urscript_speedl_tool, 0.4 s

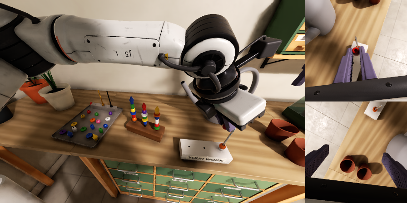R 418 114 192, 0 100 0, -24 0 97, 128. L 218 226 208, 57 79 21, 35 0 -94, 16. Base. Head 6 35. Camera 441, 0 57 82, 100 0 0

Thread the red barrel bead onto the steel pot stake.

speedl(in_tool([0.000, 0.000, 0.000, 0.00, 0.00, 0.00]), a=5) # right
rq_move(0) # right
speedl(in_tool([0.023, 0.005, 0.035, -0.02, 0.00, 0.02]), a=5) # left
rq_move(255) # left
set_base([0.000, 0.000, 0.000])
set_head([0.00, 0.00])
